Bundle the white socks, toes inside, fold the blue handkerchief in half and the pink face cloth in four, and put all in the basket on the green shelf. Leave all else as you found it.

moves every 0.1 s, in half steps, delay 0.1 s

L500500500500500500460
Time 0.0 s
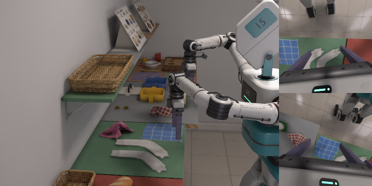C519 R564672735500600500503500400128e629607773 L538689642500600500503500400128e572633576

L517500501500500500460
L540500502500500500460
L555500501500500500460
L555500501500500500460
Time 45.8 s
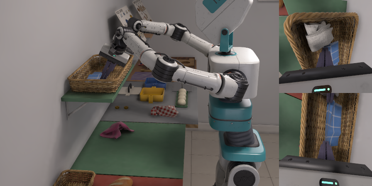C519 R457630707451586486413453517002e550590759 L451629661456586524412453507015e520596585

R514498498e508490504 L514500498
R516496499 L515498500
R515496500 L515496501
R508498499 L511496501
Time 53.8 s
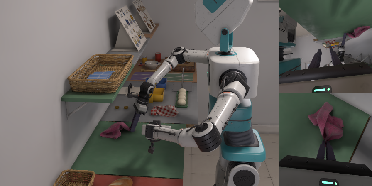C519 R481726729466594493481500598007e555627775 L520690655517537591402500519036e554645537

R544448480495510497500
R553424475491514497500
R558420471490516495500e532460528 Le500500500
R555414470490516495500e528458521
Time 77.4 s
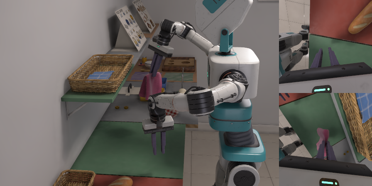C519 R511631707467594504427472563008e561588771 L515700613503598517402506482026e547612538

R493394525514472512500e529458497
R493396525514474512500e536452495
R487396525515474514500e537452492
R477398528515474514500e536454489
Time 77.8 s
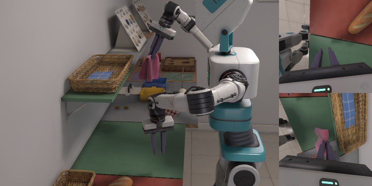C519 R509608713457590506420459543008e569578770 L515700613503598517402506482026e547612538

R455408529517474515500e523464486
R434420529518476517500
R415438529516478518500
R402456529514482519500
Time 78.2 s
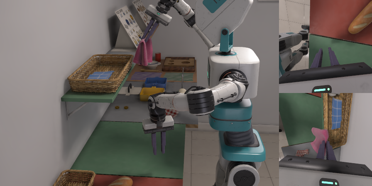C519 R496590719446584508419446523008e570573766 L515700613503598517402506482026e547612538

R394472529512486517500
R392482524511488515500
R392496522508492512500
R390508518507496508500
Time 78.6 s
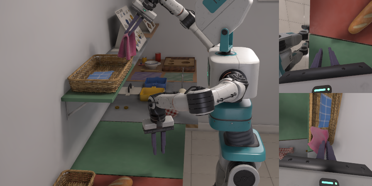C519 R473586725438578509423437512008e563574761 L515700613503598517402506482026e547612538

R392520515504498505500
R395528512
R395532512
R401534511
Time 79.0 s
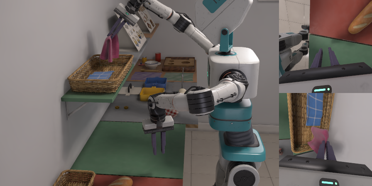C519 R450591729437577509424436511008e551578748 L515700613503598517402506482026e547612538

R435550506499500498500
R475564500499498490500
R516570497500498485500
R544568494499500484500
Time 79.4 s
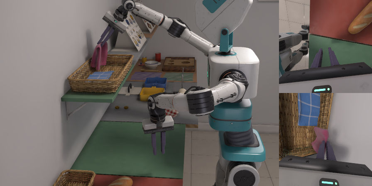C519 R444604729443581509419442511008e546583744 L515700613503598517402506482026e547612538

R557568495497500484500
R559568494496500482500e516514550
R556570493498500480500
R556566491498500482500
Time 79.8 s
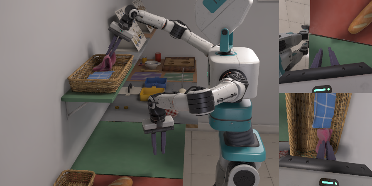C519 R456618728453588507413452512008e549587755 L515700613503598517402506482026e547612538

R552562492496500482500
R544552494497500484517
R528530495
R512508498
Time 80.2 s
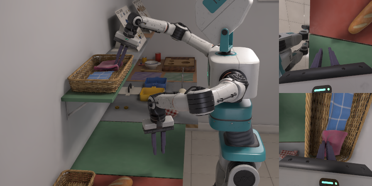C519 R465629727461592506409461513007e551590761 L515700613503598517402506482026e547612538

R504498499
R502496499499500498500
R504494499
R504492499
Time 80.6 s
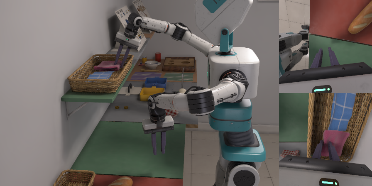C519 R466628726462592506408462513025e551590761 L515700613503598517402506482026e547612538

hold
hold
hold
R512472498
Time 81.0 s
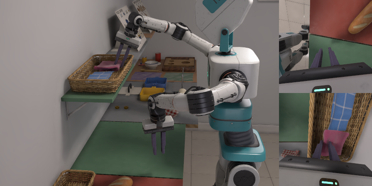C519 R466628726462592506408462513025e551589761 L515700613503598517402506482026e547612538

R527444498
R544428494
R559428494
R575442491
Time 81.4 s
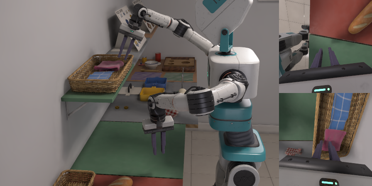C519 R475614725462592506408462513025e556583761 L515700613503598517402506482026e547612538

R589458489
R595466489e543480530
R593470489e550472526
R580476489e548470518
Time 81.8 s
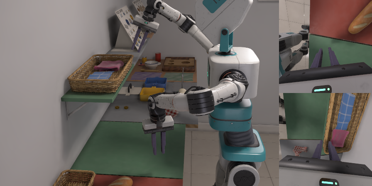C519 R495605723462592506409461513025e566578768 L515700613503598517402506482026e547612538

R564482490e535480512
R536490495e516492505
Re504498501
R500502500
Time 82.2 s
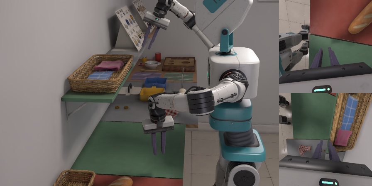C519 R504603721462592506409461513025e571576769 L515700613503598517402506482026e547612538

hold
hold
R500500500
hold
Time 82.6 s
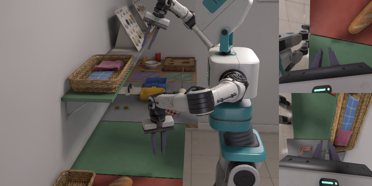C519 R504603721462592506408462513025e570576769 L515700613503598517402506482026e547612538

hold
hold
hold
hold
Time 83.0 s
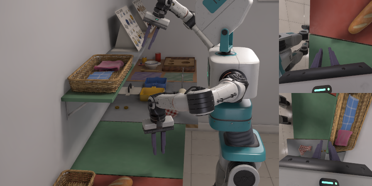C519 R504603721462592506408462513025e570576769 L515700613503598517402506482026e547612538

done
